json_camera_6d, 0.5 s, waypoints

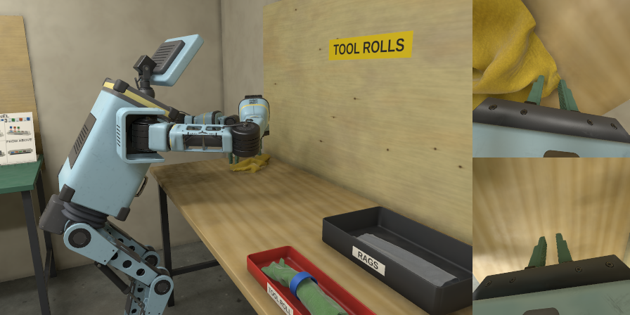R 81 -18 1569, 6 94 34, 88 -21 43, 20. L -12 24 1955, 2 97 24, -79 -13 60, 29. Base. Camera 501, -2 -97 -24
{"right": {"position": [0.081, -0.018, 1.569], "rotation": [-0.473, -0.273, 0.838, 0.879, -0.208, 0.429], "gripper": 0.020}, "left": {"position": [-0.012, 0.024, 1.955], "rotation": [-0.618, 0.202, -0.760, -0.786, -0.131, 0.605], "gripper": 0.029}, "base": [0.000, 0.000, 0.000]}

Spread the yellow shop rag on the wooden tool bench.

{"right": {"position": [0.081, -0.018, 1.569], "rotation": [-0.472, -0.270, 0.839, 0.880, -0.199, 0.431], "gripper": 0.020}, "left": {"position": [-0.012, 0.028, 1.956], "rotation": [-0.623, 0.195, -0.758, -0.782, -0.131, 0.609], "gripper": 0.021}, "base": [0.000, 0.000, 0.000]}
